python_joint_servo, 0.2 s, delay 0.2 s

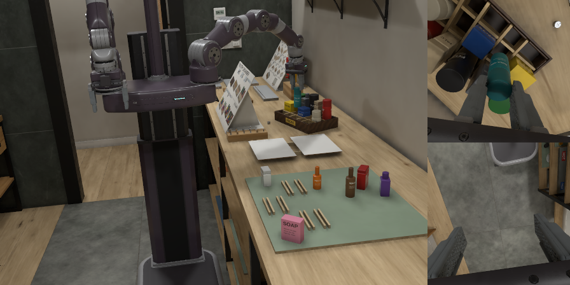R joints -5 -14 31 121 0 41 5, 305 -165 317, 0 0 -100, 0 100 0, 94. L joints 124 60 13 50 -2 51 15, -266 660 177, -8 8 -99, -67 -75 0, 33. Torso joints 863. Base. Camera 1823 11 705, -93 10 -34, 13 99 -7
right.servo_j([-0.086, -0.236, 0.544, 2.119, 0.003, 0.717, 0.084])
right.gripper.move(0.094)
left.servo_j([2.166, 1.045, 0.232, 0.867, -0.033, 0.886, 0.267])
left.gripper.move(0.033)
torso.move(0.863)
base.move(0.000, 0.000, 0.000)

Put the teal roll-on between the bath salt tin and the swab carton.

right.servo_j([-0.087, -0.237, 0.544, 2.119, 0.001, 0.716, 0.086])
left.servo_j([2.167, 1.075, 0.237, 0.852, -0.036, 0.862, 0.269])
left.gripper.move(0.027)
